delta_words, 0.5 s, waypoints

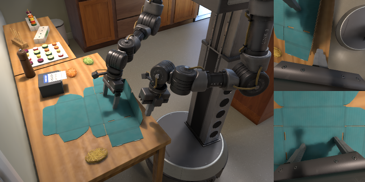R -141 690 750, -23 97 -13, -52 0 85, 96. L 33 659 630, -25 97 -4, 92 25 31, 0. Base. Camera 707, -1 65 76, 100 2 0

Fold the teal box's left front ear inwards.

R down 14 away 1 tipaway 1 open 1 L left 6 down 2 near 3 tipaway 0 B500500500
